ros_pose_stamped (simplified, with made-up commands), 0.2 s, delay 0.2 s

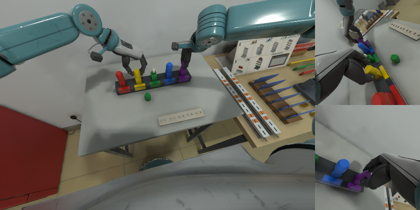R 552 -241 93, 0 0 -100, 95 -30 0, 21, tips 15 28 124, 24 64 125, 6 65 125. L 554 -14 94, 0 1 -100, -10 100 1, 22, tips 15 -28 124, 24 -66 126, 6 -64 125. Base. Camera 185 -16 424, 48 -12 -87, -25 -97 0
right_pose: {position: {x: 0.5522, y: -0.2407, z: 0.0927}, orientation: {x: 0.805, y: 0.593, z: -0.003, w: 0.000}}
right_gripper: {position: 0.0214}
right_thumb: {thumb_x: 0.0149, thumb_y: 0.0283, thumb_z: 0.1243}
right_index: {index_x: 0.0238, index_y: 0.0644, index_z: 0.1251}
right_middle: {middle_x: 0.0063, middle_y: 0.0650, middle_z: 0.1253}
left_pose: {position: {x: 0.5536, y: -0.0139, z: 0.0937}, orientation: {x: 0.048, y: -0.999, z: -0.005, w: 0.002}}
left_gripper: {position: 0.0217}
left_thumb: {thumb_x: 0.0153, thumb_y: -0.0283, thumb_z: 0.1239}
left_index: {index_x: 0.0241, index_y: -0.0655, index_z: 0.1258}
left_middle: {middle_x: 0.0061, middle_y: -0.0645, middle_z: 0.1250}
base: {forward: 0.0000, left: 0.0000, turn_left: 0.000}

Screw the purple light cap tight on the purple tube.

right_pose: {position: {x: 0.5526, y: -0.2409, z: 0.0926}, orientation: {x: 0.970, y: 0.243, z: -0.003, w: 0.000}}
right_gripper: {position: 0.0064}
right_thumb: {thumb_x: 0.0172, thumb_y: 0.0513, thumb_z: 0.1168}
right_index: {index_x: 0.0219, index_y: 0.0529, index_z: 0.1214}
right_middle: {middle_x: 0.0056, middle_y: 0.0538, middle_z: 0.1211}
left_pose: {position: {x: 0.5540, y: -0.0151, z: 0.0930}, orientation: {x: -0.333, y: -0.943, z: -0.007, w: 0.000}}
left_gripper: {position: 0.0066}
left_thumb: {thumb_x: 0.0172, thumb_y: -0.0502, thumb_z: 0.1169}
left_index: {index_x: 0.0218, index_y: -0.0515, index_z: 0.1217}
left_middle: {middle_x: 0.0060, middle_y: -0.0560, middle_z: 0.1217}
base: {forward: 0.0000, left: 0.0001, turn_left: 0.000}
